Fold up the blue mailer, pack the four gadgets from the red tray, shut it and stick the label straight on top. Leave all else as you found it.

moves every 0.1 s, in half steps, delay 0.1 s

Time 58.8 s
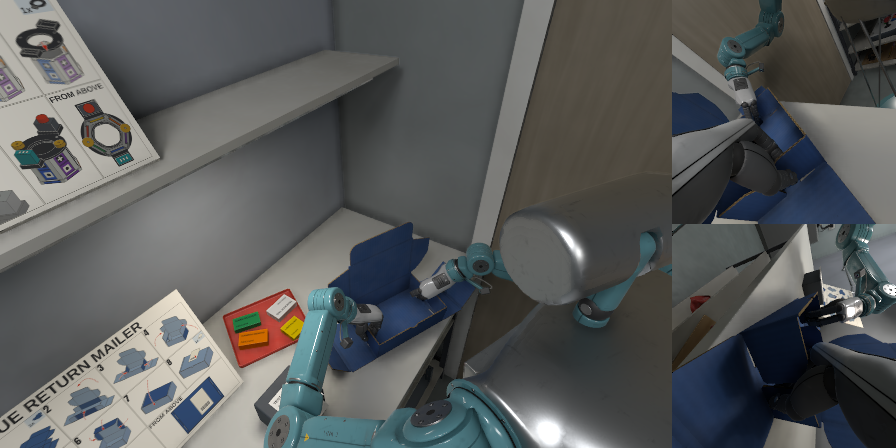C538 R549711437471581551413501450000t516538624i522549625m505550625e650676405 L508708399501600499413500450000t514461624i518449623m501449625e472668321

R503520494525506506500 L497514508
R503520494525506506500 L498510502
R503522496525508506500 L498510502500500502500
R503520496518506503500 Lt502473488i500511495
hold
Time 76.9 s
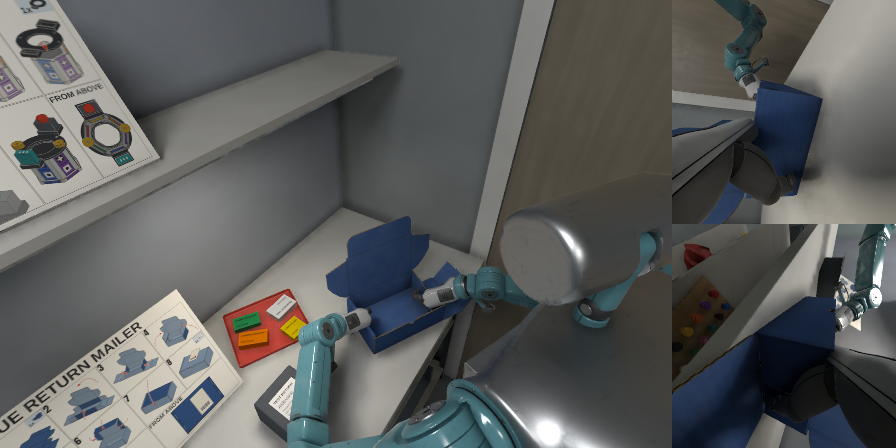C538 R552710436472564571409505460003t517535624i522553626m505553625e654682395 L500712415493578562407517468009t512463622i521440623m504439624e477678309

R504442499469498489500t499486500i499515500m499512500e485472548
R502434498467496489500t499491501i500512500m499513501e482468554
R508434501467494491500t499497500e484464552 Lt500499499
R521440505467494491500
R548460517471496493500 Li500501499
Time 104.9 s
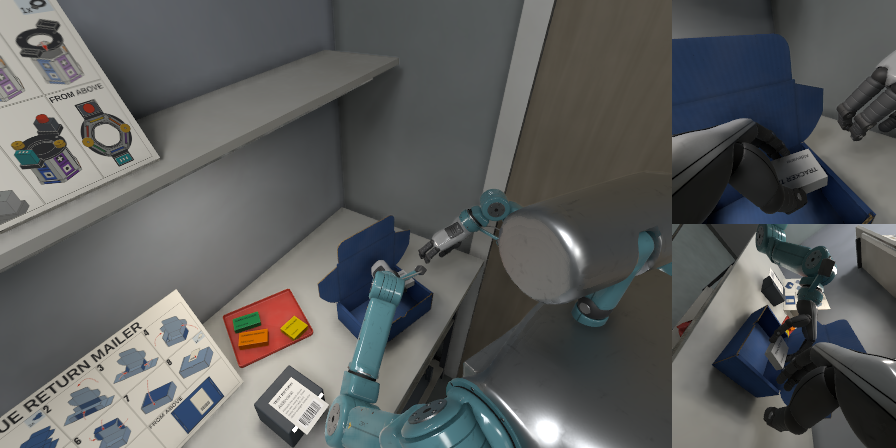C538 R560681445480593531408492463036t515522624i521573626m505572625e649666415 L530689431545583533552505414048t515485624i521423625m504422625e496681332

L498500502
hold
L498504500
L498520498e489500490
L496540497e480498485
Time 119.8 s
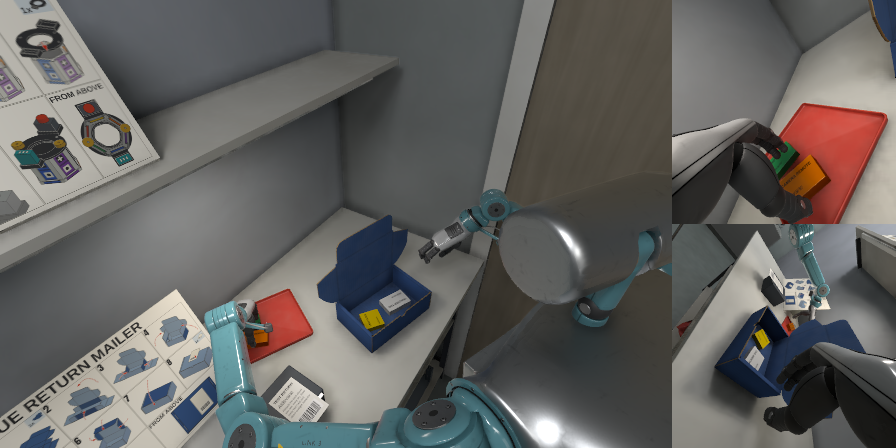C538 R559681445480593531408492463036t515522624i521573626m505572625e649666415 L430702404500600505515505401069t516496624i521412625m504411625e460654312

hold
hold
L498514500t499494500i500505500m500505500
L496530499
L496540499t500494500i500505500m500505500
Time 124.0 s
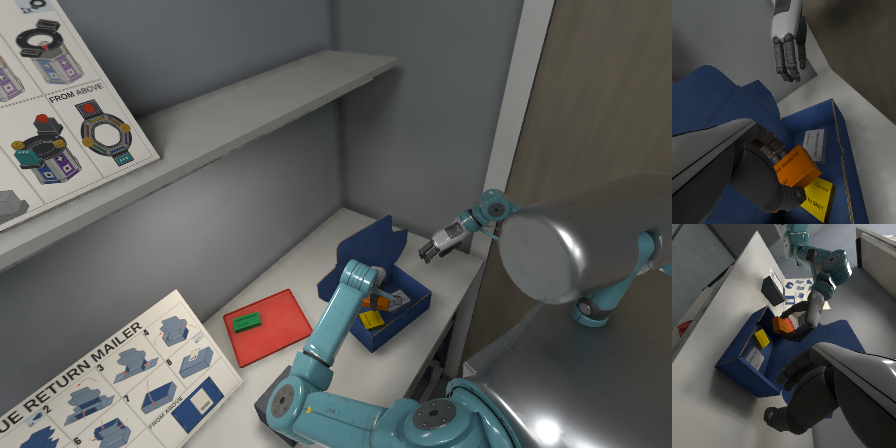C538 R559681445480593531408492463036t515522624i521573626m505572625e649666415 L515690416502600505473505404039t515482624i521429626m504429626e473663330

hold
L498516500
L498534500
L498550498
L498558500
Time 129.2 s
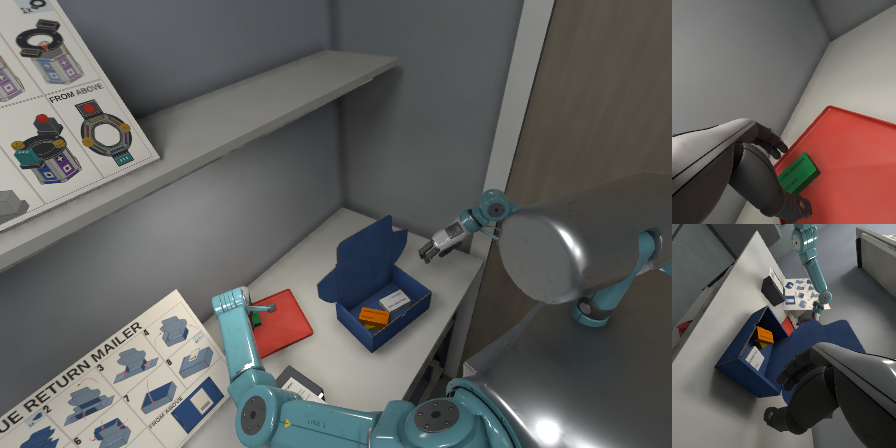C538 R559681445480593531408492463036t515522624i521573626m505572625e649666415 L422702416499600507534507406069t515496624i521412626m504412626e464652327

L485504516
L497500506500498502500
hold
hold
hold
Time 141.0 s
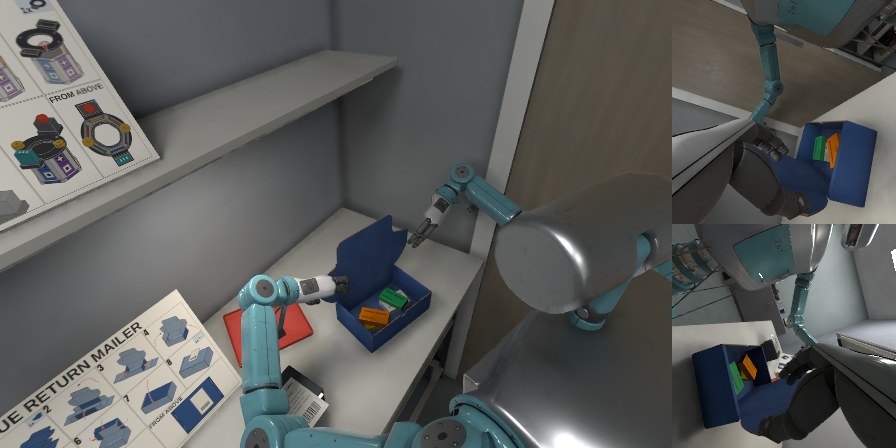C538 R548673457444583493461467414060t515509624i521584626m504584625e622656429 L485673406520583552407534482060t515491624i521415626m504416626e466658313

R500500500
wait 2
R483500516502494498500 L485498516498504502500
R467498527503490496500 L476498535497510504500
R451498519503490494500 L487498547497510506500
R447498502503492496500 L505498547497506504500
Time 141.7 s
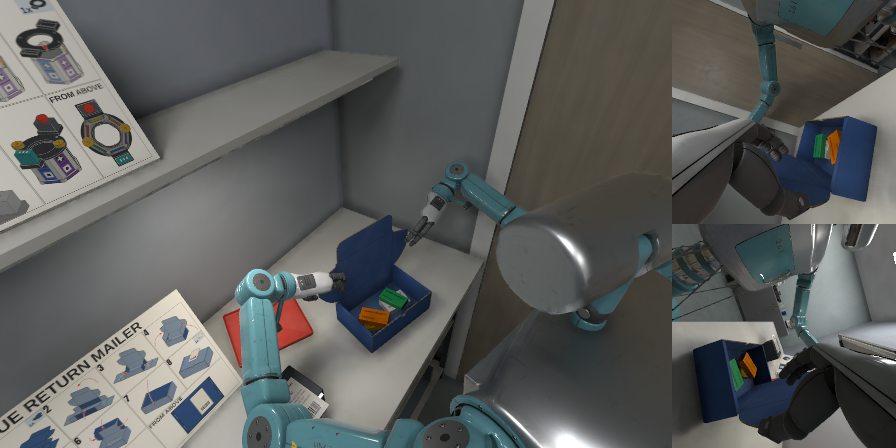C538 R544673460446583491465468412060t515509624i521584626m504584625e612649431 L482673411521584551406532486060t515491624i521415626m504416626e467654322

R457496487498504500500 L519496535500496498500
R472496482491516503500 L525496522501484492500
R489498482485526504500 L521498507500474486500
R498496484481532505500 L514496498501468482500
R504496484481532503500 L513496494499466480500
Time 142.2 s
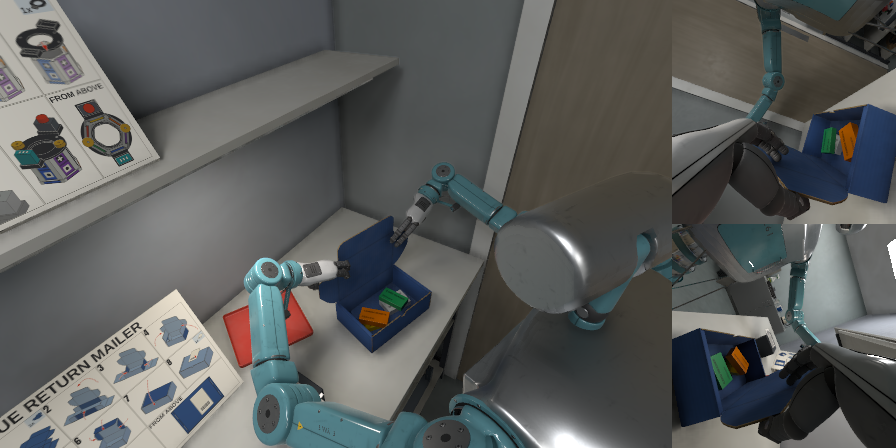C538 R536672457444583492455462419060t515509624i521584626m504584625e614655428 L486672418520583552411538475061t515491624i521415626m504416626e469657321

R504496484481532503500t501501500 L515496492497468479500m500500499
R502496484480532501500t501502500 L515496494497468479500
R500498484480534501500 L517498495497468481500
R498498484482534501500t502503501 L517498496497466481500t502497501e496514461
R495498481482534499500 L520498501495466483500m500499500
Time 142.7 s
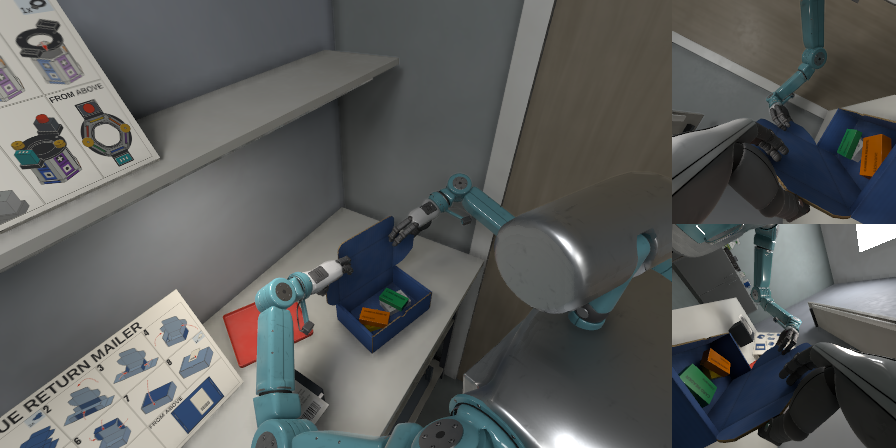C538 R536671453441581495435449444061t514508624i521584626m504584625e625666422 L490671416518581556430551449062t514493624i521415626m504416625e468663310

R489500478482534497500t502504501m500501500 L523500506493466483500t503496501
R484502473482532497500t503505500e531522481 L531502509494468485500t502495500m500500501
R481504465490522500500t502503500i500498500m500499500 L541504510500478490500t502490499i500503499m500502500
R480506460497512504500t502507500i500496500m500497500 L545504511503488496500t502485499i500507499m500505500
R486504472t501510500i499493500m500496500 L529502508t502485499i500508499
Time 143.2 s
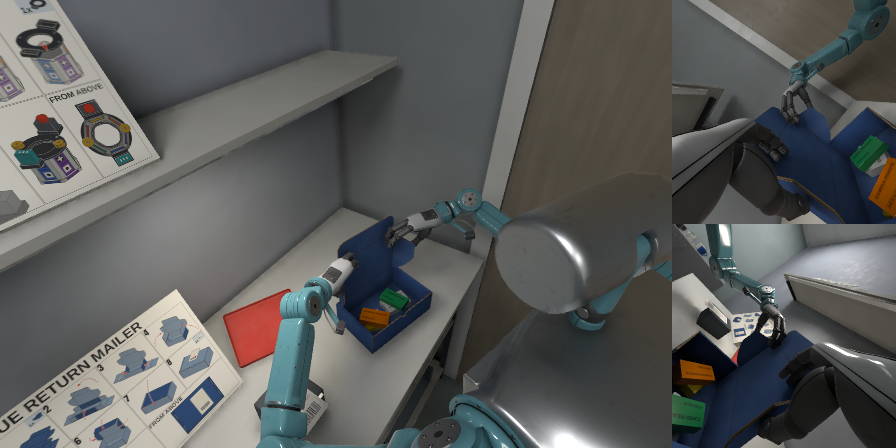C538 R533671446441581500423444469061t514508625i521583626m504584625e632672417 L498671418513581557452556432058t514490624i521417625m504417625e470666307

Rt502502500i500502500m500501500 Lt501502500i500497500m500498500
R498502498 Lt501507500
Rt502498500 Lt501509500
Rt502499500 L502502500t502506500
Rm500501500
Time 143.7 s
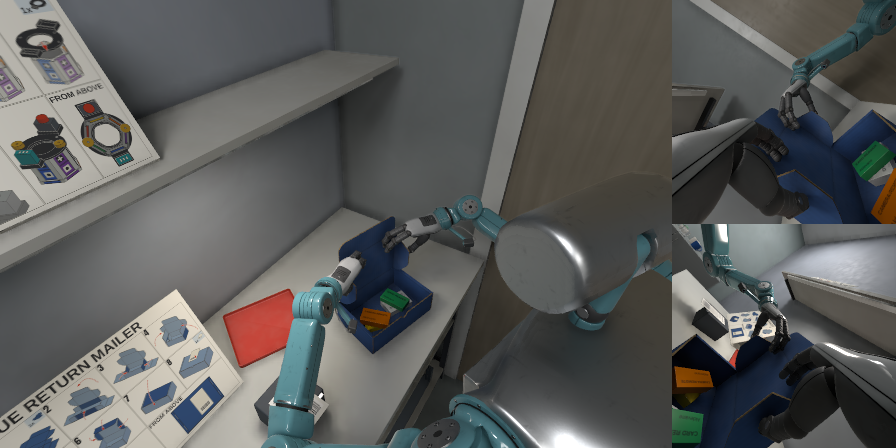C538 R532671443441581501423444470060t515509624i521584626m504584625e632673416 L500671418512581558453556432061t514492624i521416625m504416625e470667308

hold
hold
R511488506 L491488491t501498500
R523474512500502500500 L483474481500498500500t501497501
R533468523496510499500t501502500 L469468475499492496500t501496501
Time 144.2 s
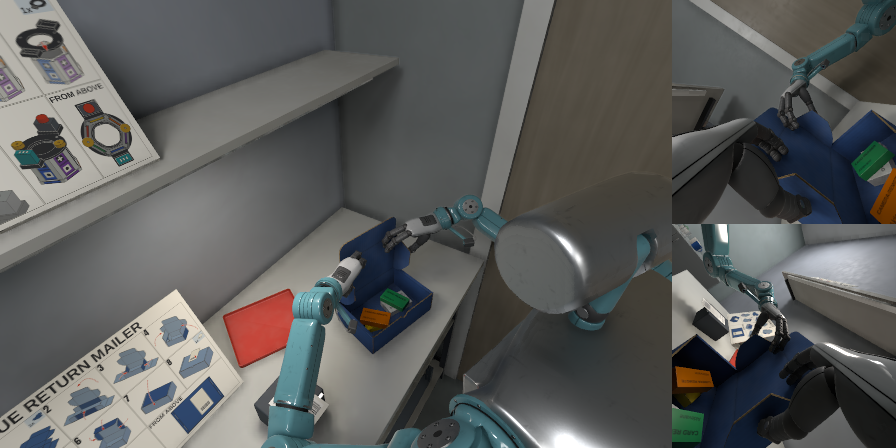C538 R534670444441581501423444470061t515508624i521584626m504584625e634672417 L499670417512581558453556432064t515495624i521416625m504416625e469666306

R540472532490518497500 L460472472495484493500t501496501
R537482538489524494500 L454484473491478491500t501496500
R532490539487526492500t500501500 L455492479490474488500t500498500
R530498541485528492500 L454496481490472486500t499500499
R528498541485528494500t499500500 L454498481490472488500
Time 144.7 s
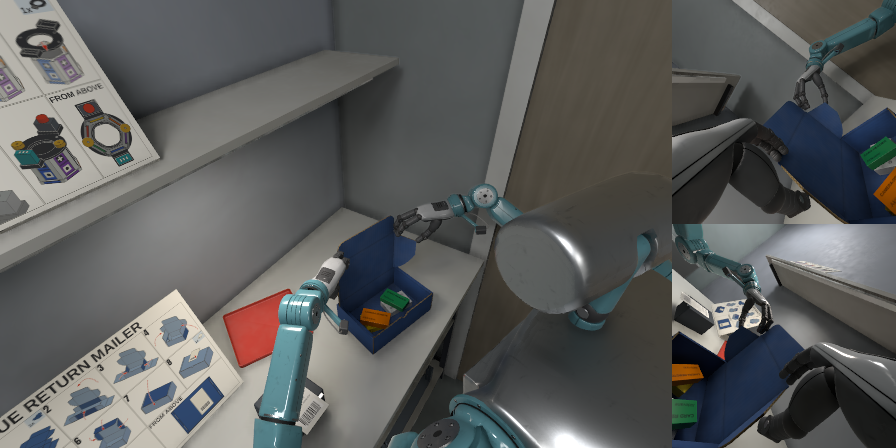C538 R543665453445584504417446490060t516509624i521584626m504584625e641668419 L488665410509583554470554422059t516490625i521416625m504416625e466664299

R525498536487526494500 L458498483490474488500
R522498530491522495500 L466498487491478491500
R513500518495514495500 L479498493495486495500
hold
hold
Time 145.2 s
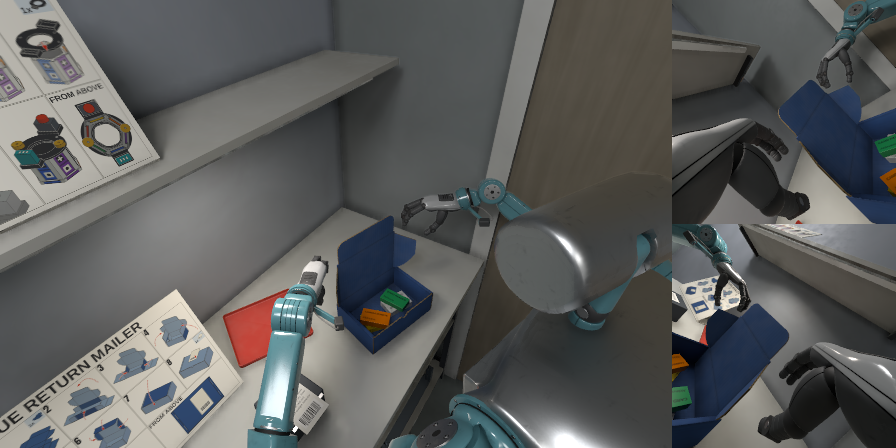C538 R548665461450587506414450511060t515509624i521584626m504584625e644666419 L479665407506587550490550414060t515491624i521416625m504416625e465663297

R500500500
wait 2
R492504501490506500500t500505500i500496500m500495500 L501504506498494490500t500494500i500505500m500505500
R486508502480512501500 L502508514495488479500
R479510503473514502500t500505500i500495500m500495500 L501512520494484473500i500505500
R479510505471516502500t500504500i500495500m500495500 L501510520494484473500t500496500i500505500m500505500
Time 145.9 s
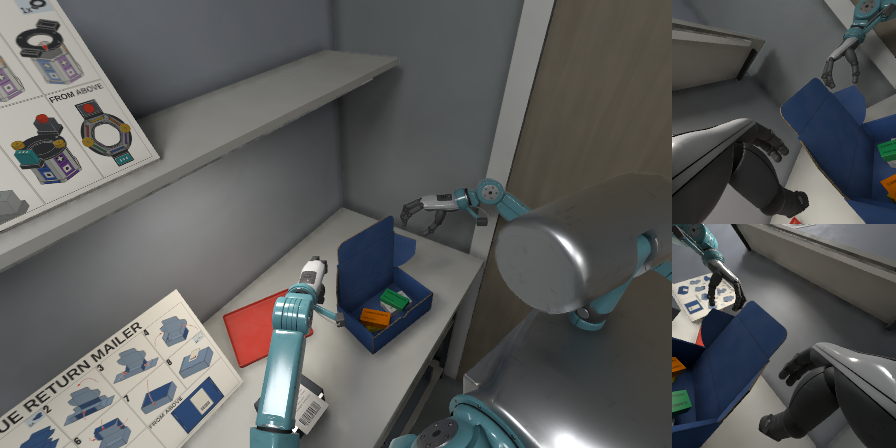C538 R546666461450587500415451520052t515513624i521581626m504580625e642667419 L480666409512587548499549413052t515486624i521420625m504420625e467666300

R479510505469516501500t500504500i500495500m500496500 L501510520494484473500t500500501i500501500m500500501
R479510503471516502500t500499500i500499500m499500500 L501512520494482471500t500493500i500504500m500502500
R479512503472518500500t500506499i500496499m500498499 L501512520494482471500t500499500i500502500m500502500
R480510501472518500500t500501500i500499500m500499500 L501510520496484473500t500495499i500504500
R479510495473516502500t500505500i500496500m500498500 L507510519496484475500t501488498i500509499m500506499
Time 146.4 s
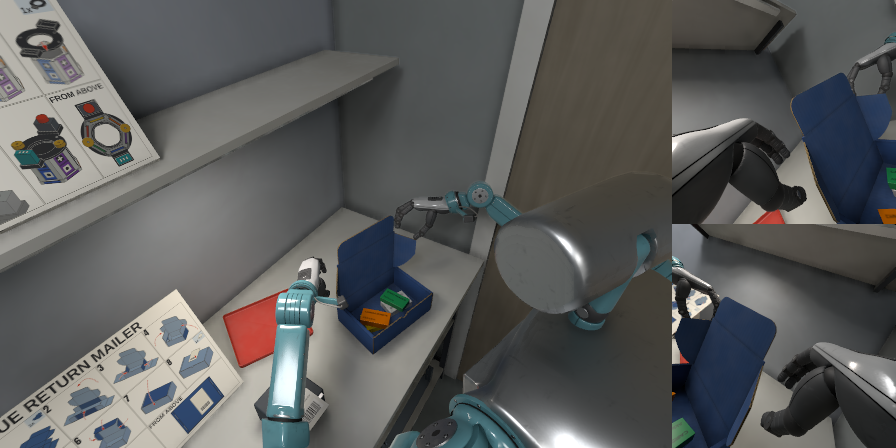C538 R541668461448584485421459545044t515517624i521575625m504577625e636668420 L481668414527584547525541412043t515482624i521424625m504423625e472670305

R480510487478512501500t500509499i500493499m500496500 L518510515495486477500t500497500i500502500m500501500
R482506471486508500500t499500500i500501500m500499500 L535506509498492488500t500503500i500498500
R485502455t500498500i500503500 L548502503t499507501
R485502451m500502500 L552500504500500500500
R484502457t501496500 L543502507t501503501
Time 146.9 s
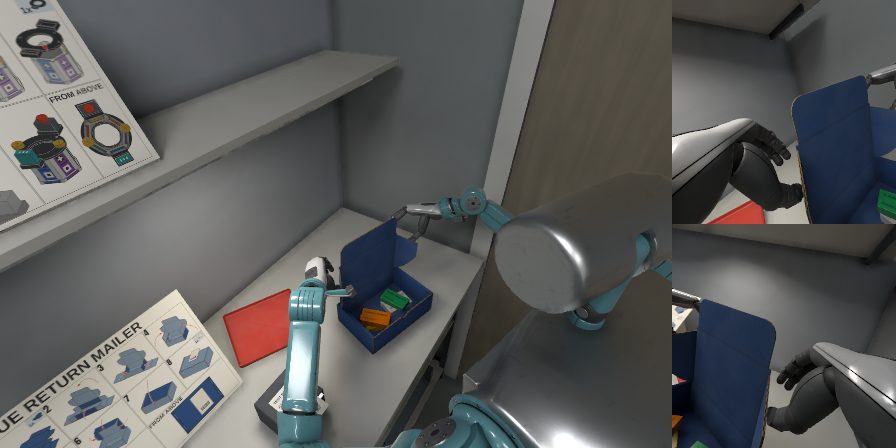C538 R536670454446581478425466557039t514520624i521575625m504574625e635672417 L489670417534581547537535414041t514481624i521425625m504425625e477674309

R488500476 L527502506
Rt503498500
R498500498t504499501 Lt503500500
Rt504500501 Lt504500500
Rt505501501
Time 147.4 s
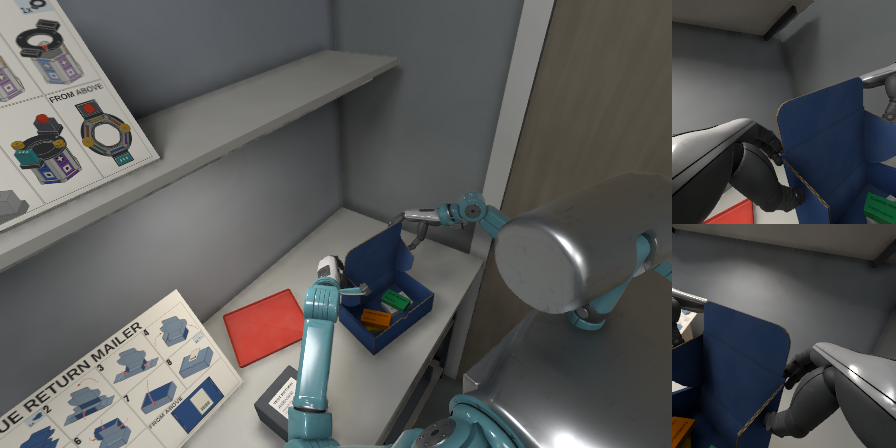C538 R534670450446582478425466556044t513516624i521575625m504576625e635672416 L494670418534582547537534414043t513483624i521425625m504425625e478675310

hold
Lt504499500
Rt505502500 Lt505499500
R501502496 L502502498
R508510487 L510508489
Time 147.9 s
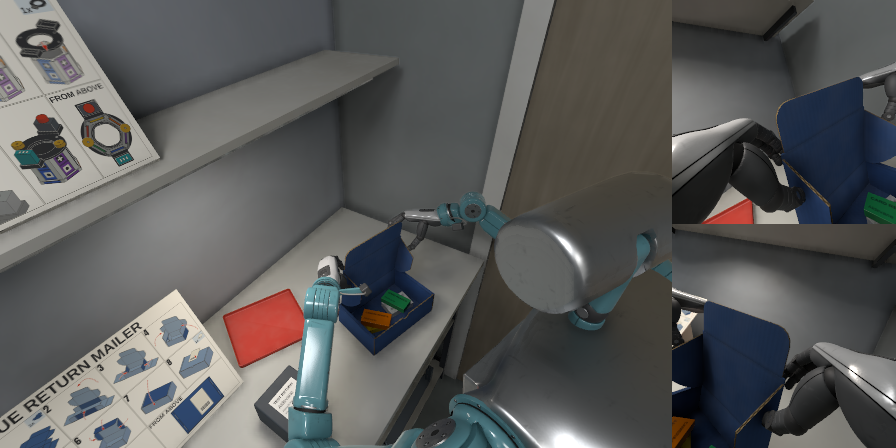C538 R534670450447582478425466556043t515517625i521575625m504576625e635672416 L494670418534582547537534414043t515483624i521425625m504425625e478675310

R518520476t504502500 L519518479t504499500
R525530469 L527528470
R525536467 L527536468
R525540469502500502500t501500500 L525542467
R523544471 L523544471502500500500t501499500
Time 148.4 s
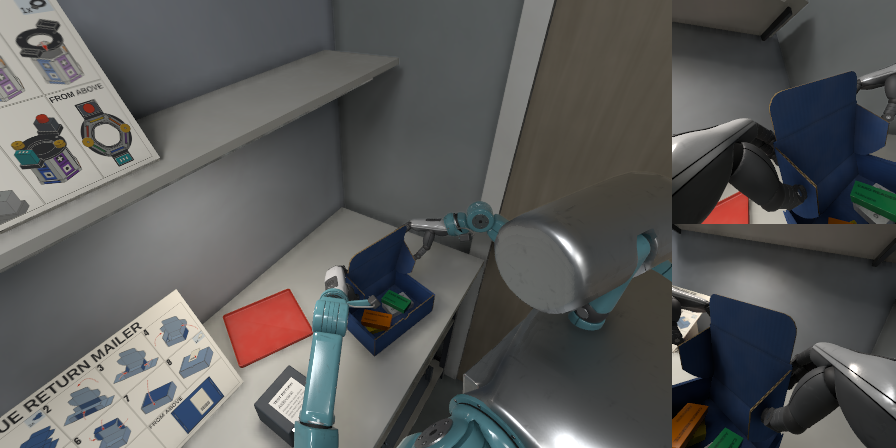C538 R539677443446581478425466556042t517519625i521576625m504576625e643677410 L499676411534581547537535414043t517482624i521423625m504425625e482680302

R520544475505500507500i500499500 L520544475508500503500i500502500
R517538480507500509500t500499500 L515540478511500506500t500499500
R512524490505500507500t499500500 L510524487t499499501i500503500
Ri499498500 L503510496502500500500
Rm500499500 Lt499499500
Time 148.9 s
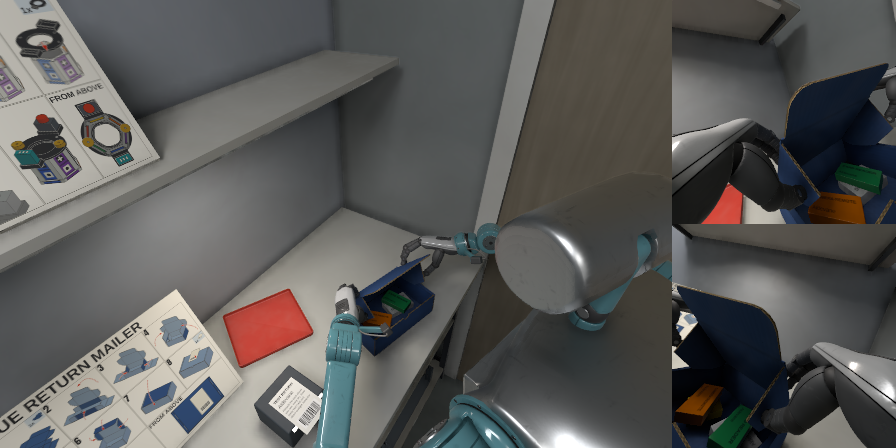C538 R543685438442579481427459555043t516518625i521577625m504576625e650680403 L503685406532579552536541416044t516482624i521423625m504424625e486684294

Rt500501500 Li500503500
R500504498500500500500i500498500 L500506500500500500500
R507516491505500507500 L503518490508500503500t500498500
R515530482508498511500 L509532479513502506500
R517536480507492509500i500498500 L510538475511508506500m499502500
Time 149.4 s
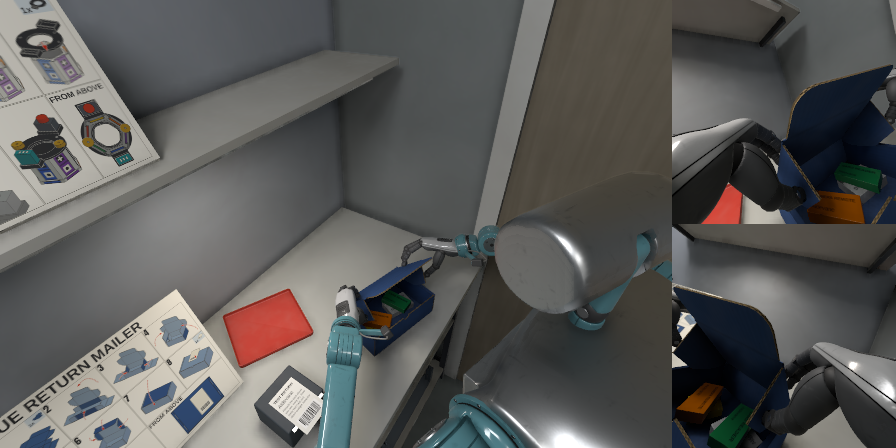C538 R544687437439578483428455553043t515518625i521576626m504576625e653681399 L503687405531577555535545418044t514482625i521424626m504424625e488685289

R514534486503486505500m500498500 L507534481506512503500t502498500
R507524495502490502500t501502499 L502524490502510500500i500502500
R502508500500496500500i500501500 L499510496500502498500i500499500
R500486510497498493500 L493496495497488495500m500504499
R499462520494496487500 L485486490495476491500
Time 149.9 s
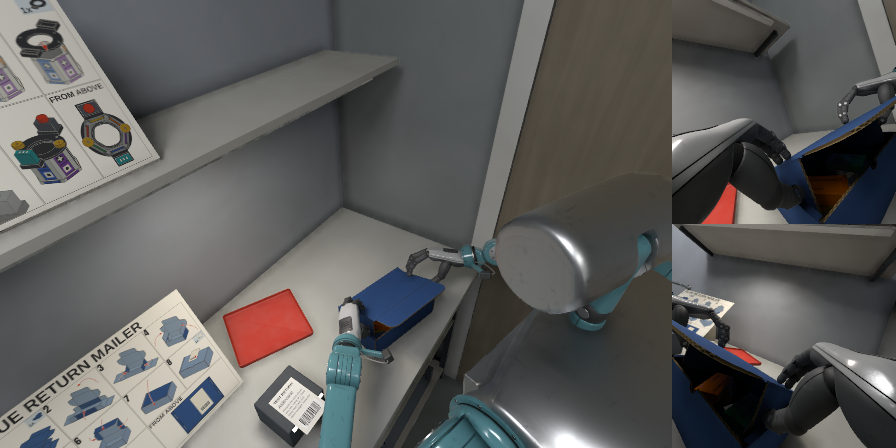C538 R547692435438576480426452547042t515519624i521574626m504577625e656678400 L505692401533575557530549418041t515480625i521426625m504422626e487685284

R490438529497496479500t501500500 L484488487494472485500m500505499
R477424529504496474500t500499501m500501500 L486496488491472480500t500501500m500502500
R473428518512496474500 L485502490489472478500m500499500
R475440502520494475500 L488504488489472476500e540518504
R477450490526494478500 L494502489494474475500m500498500
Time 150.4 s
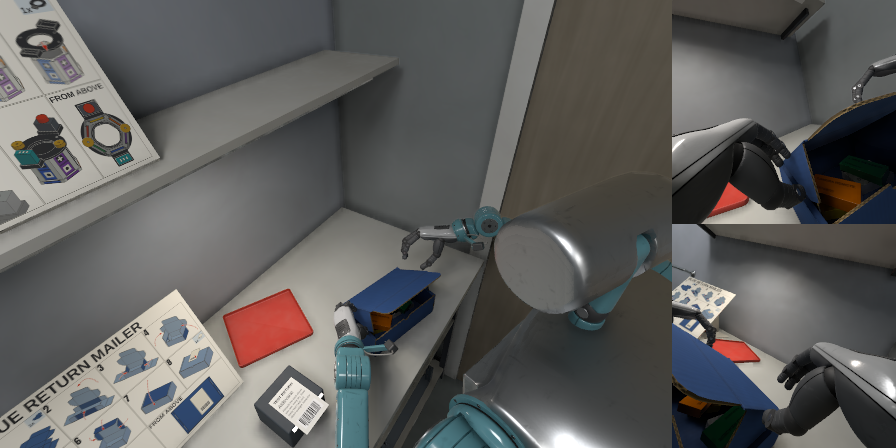C538 R543676441456588482416466542042t515518624i521575626m504575625e646669416 L501691398530575559556536426041t516481625i521425625m504426625e500691283

R478456486527494480500 L498502490498474475500
R478460485529494480500 L500502490502474476500
R474460482529492480500 L502502488506474477500
R467458475527492480500 L504502488508474477500
R458462467523490481500 L504504488508472477500e560508493
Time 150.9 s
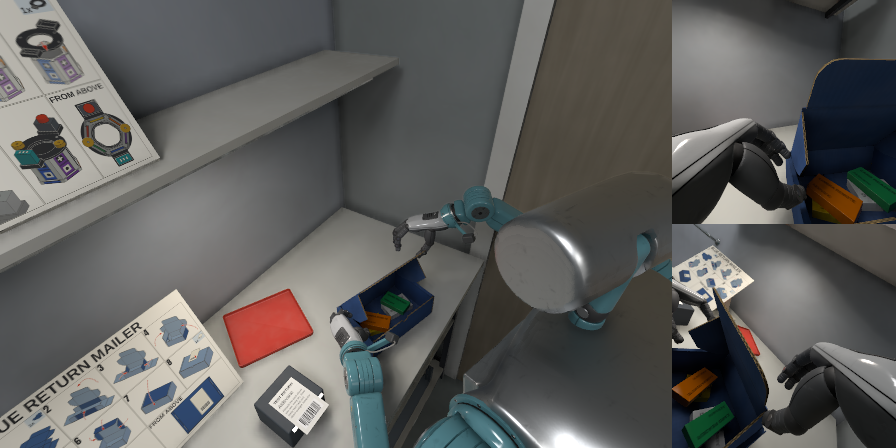C538 R538665438474597504408474529043t515518625i521575626m504576625e632661425 L500691395532567567579520442042t516481625i521425625m504425625e515695283

R444470453515488482500 L504504488506474477500e542504490
R430478441506484485500 L504502488505478481500e530502490
R423482434502484486500 L501502494504486488500e517502495
R427484436502486488500
R439486446501488492500 L500502500500500498500
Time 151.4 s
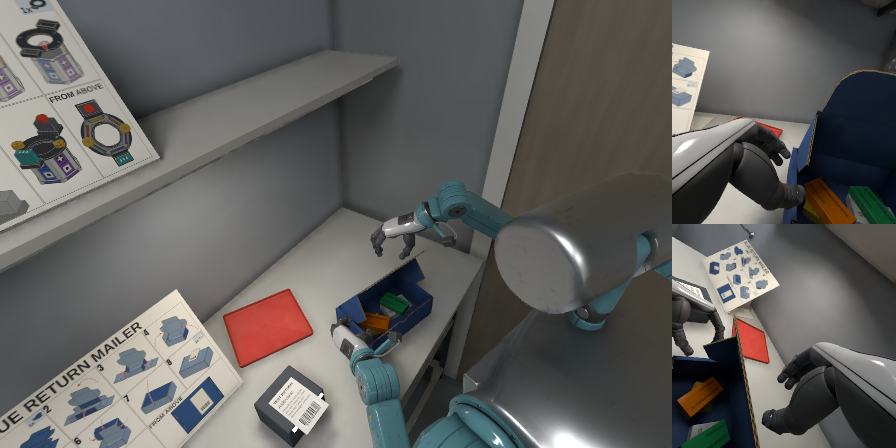C538 R521658424488599511402486515042t515518625i521575626m504576625e607654427 L501691393529559576591509459042t516481625i521425625m504425625e522696281

R455490461501490494500
R477496478501494496500
hold
hold
hold
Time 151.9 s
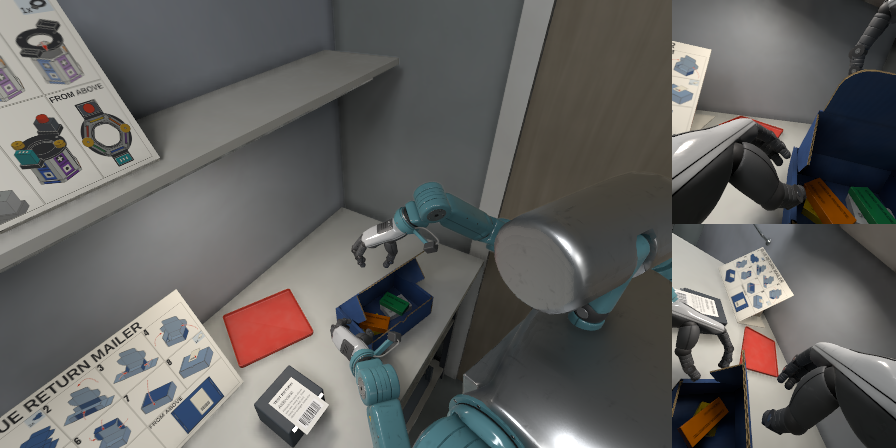C538 R514657417492599511401491509042t515518625i521575626m504576625e599651426 L501691393529559576591508458042t516481625i521425625m504425625e522696281

R500500500t500495500i500505500m500505500 L495506507500502500500
Rt500490500i500511500m500511500 L490514515e473498504
Rt500486500i500514500m500514500 L492520523e466496509
Ri500511500 L498520528
L504518527
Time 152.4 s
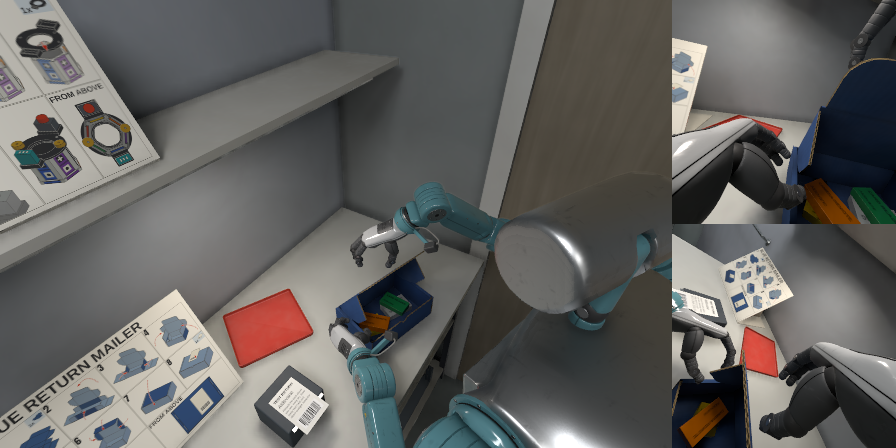C538 R514657417491599511401490509064t515508625i521587626m504587625e599651426 L500695397530559575590508458042t516481625i521425625m504425625e517695283

R500500500 L505518523e492500513
R490498497500502500500 L502518514e483498504
R483498489 L499518506e484498498
R497508479 L500512502e492500497
R514522472 Le498500498
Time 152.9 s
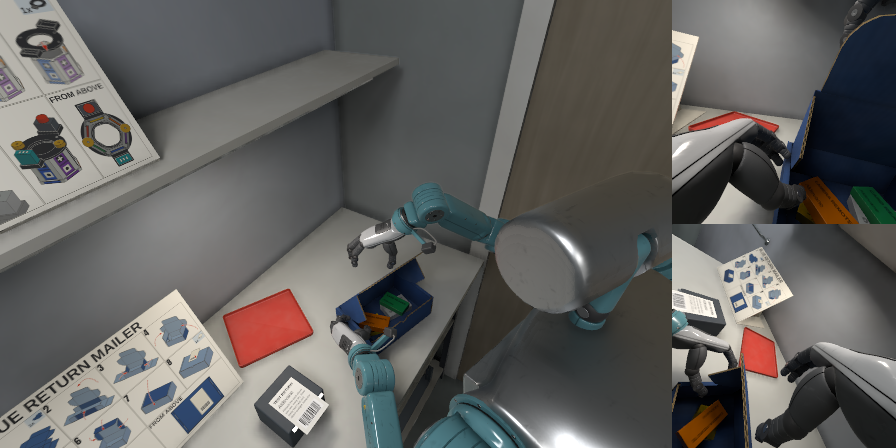C538 R512657415492599511401490510072t515503625i521590626m504590625e597652425 L500698401529558576590509458041t516481625i522425625m504425625e515695284

R525532469502500502500 L502508500498502500500i499499500
R527536466
R527538466504500503500
R527538468509502507500
R523544471513500510500 Li498499500
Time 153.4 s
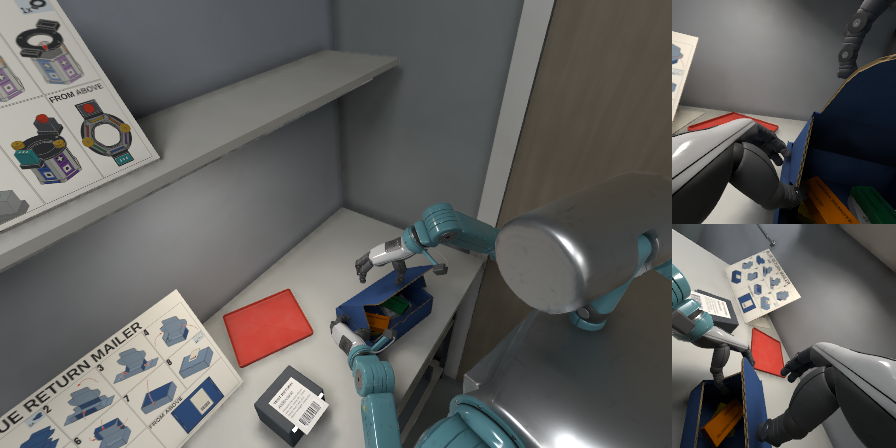C538 R518665407489598514401488510070t514505625i521590626m504590625e604660423 L500698401530558576590510457042t515481625i522425625m504425625e515695284

R515552478516500513500t503497500
R507558491518500515500
R499558504520500515500t505495500
R495548509522500517500t506495499
R492536513523500520500t505496499 Li498501500
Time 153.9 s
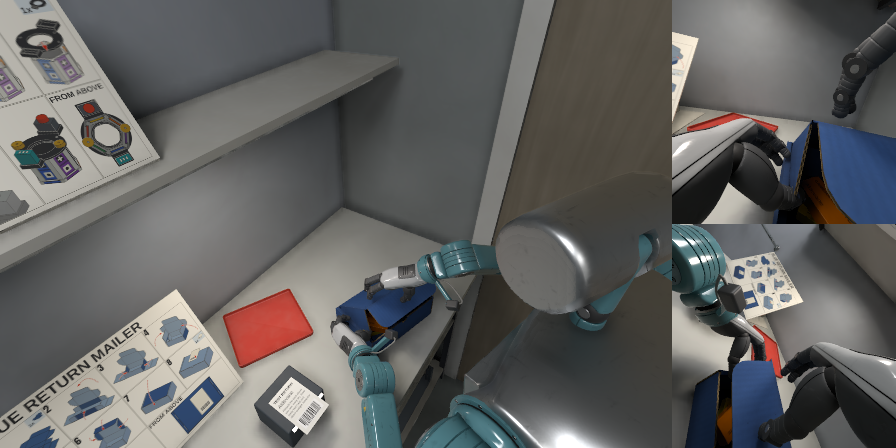C538 R520677404477593530404474507072t514503624i521590626m504590625e614669419 L500698401530558576590511457043t514482625i522424625m504425625e515695284

R493520509516500513500 Lt502500499
Lt502500499i498501501
R497504506502500502500t501501501
R497504506t501502501 Lt502500500i498501501
Rt500503501
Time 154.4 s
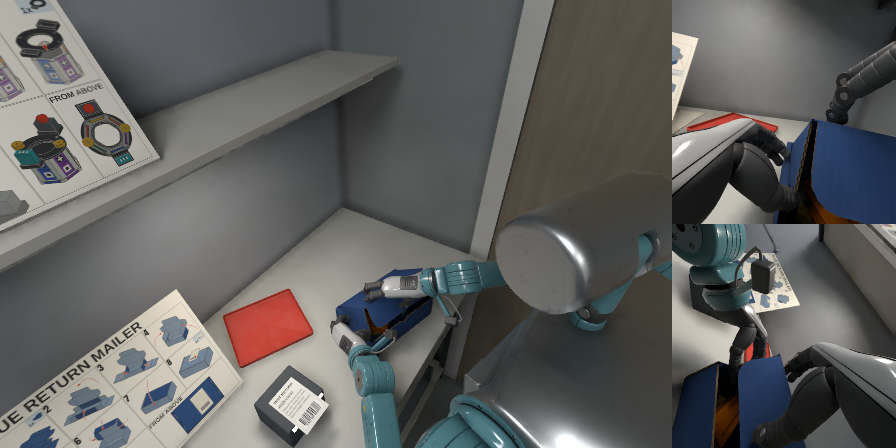C538 R519679405471587538406466504076t518500624i521591626m504590625e617671417 L500698401530558576590510457042t515482624i521424626m504425625e514695284

Rt499504501 L500508502494500497500t502502501i498499500m500498501
Rt498505501i500499500m500499500 L497506504485504492500m500498500
Rt498509501i500496500m500497500 L495504503476510484500
Rt499513500i500493500m500496499 L495502503470514483500t503501500i498499499
Rt500513500i501492501m500496500 L496504501468516483500
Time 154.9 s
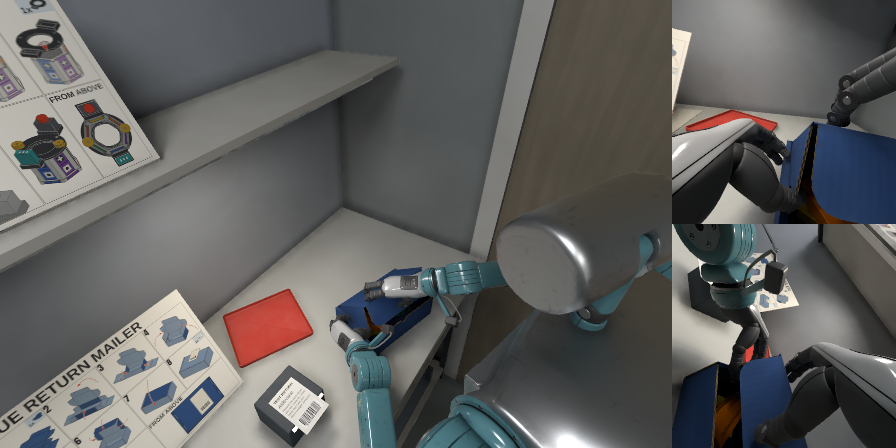C538 R519679405470587539406466504073t516502625i520591625m504589625e617671417 L500698401534562571589504454047t514485624i521424626m504423625e510694287

L496504501469520489500t504498500i498499499
Rt500505500i501494500m500500501 L494506501470526495500t504498500
Rt500501500i501495500m500502500 L496506501474528500500t503493500i499503500m500501500
R498510502t499498500i501497500 L496506501477530505500t503489499i499506500m501503500
R497518504504498503500t499498500m500502500 L496508501480532509500t503486499i499508500
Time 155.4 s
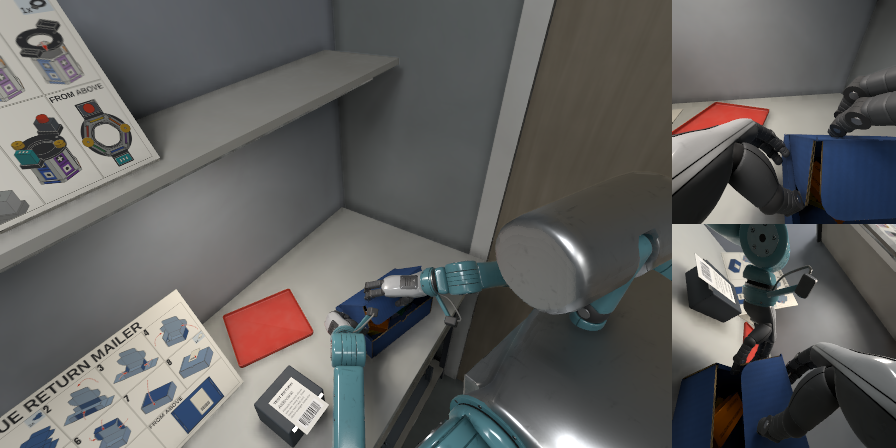C538 R519679405470587539406466505066t516508625i520591625m504587625e617671417 L499696401549575545577488437048t513486624i522423625m504423625e492687297

R497528506507498505500t499498500i501499500 L498510500484534512500m500503500
R497534508509498505500t499499500m500501500 L500510498488534512500t501495500i499504500m500501500
R497534510511498506500t498501500i501499500m500499500 L502512498492534513500t500508501i499498501m500497501
R499534506515500510500t498501500i501500500m500502500 L500512498494532513500i499497501m500497500
R502532502518500515500t498501500 L502512498494530511500i499496501m500497500
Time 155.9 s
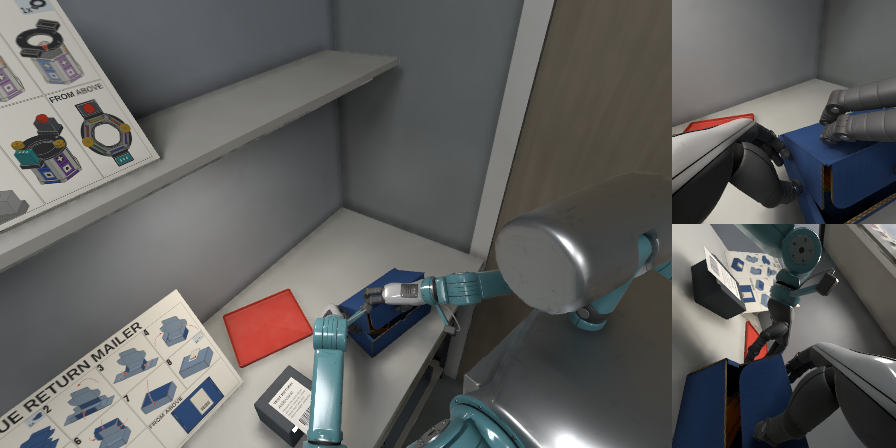C538 R519685406465583544408461501070t517504625i521589625m504588625e622676414 L497696400548584525557491419038t515478624i521425625m504425625e483681300

R502522502513500510500m500499500 L502514498495520505500
Li500496500
R497504508502500500500m500498500 Lt500501500
hold
R499504506t499501500 Li500496501
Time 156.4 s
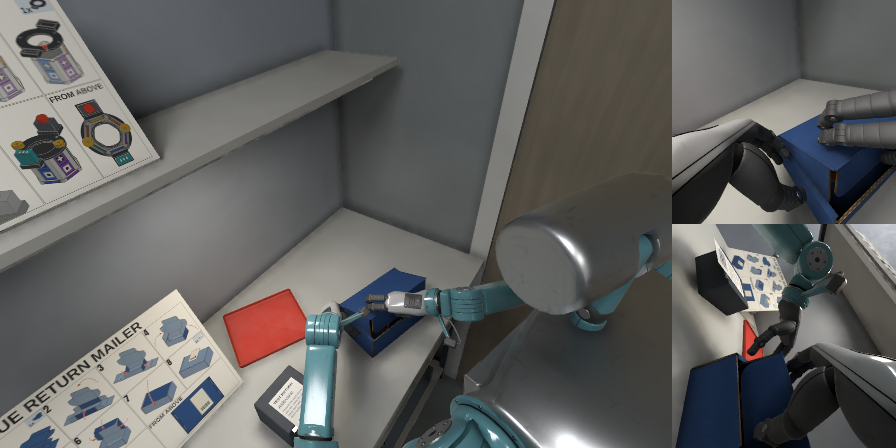C538 R519688405461577550410456498070t517503625i521589625m504587625e625678411 L496696400547586520549494413045t515483624i521424625m504423625e481680300

R506506501
R515508494498498498500
R515512492489498490500 Li499495501
R513514492482498485500
R509518493475498480500
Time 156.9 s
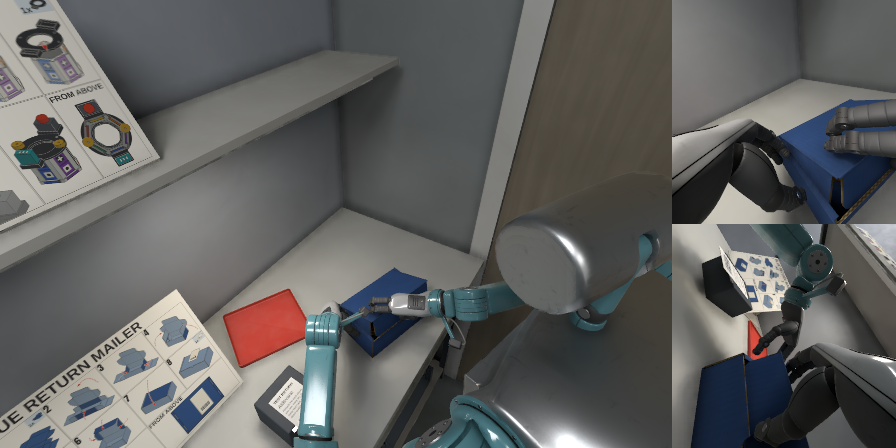C538 R522690403465583544408460500071t516504625i521593625m504587625e626678412 L496696400547586520549494413045t515483624i521424625m504423625e481680300

R507522495473498478500t499499500m500503500e483482520 Li499494501
R503526496475498478500
R503528496478500483500i500495501
R502528498486500488500 Li499493501
R500524500491500493500i501495501
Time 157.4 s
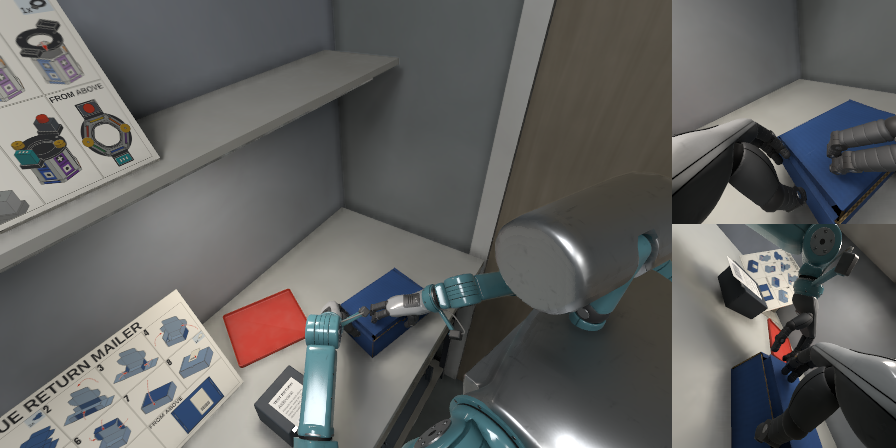C538 R524697401479594526403476506073t515503625i521592625m504590625e623675415 L496696400547586520549494413045t515483624i521424625m504423625e481680300

R500522502i501495501 Li500493501
R500520502
Ri501496500
Ri501495500
Li500493500
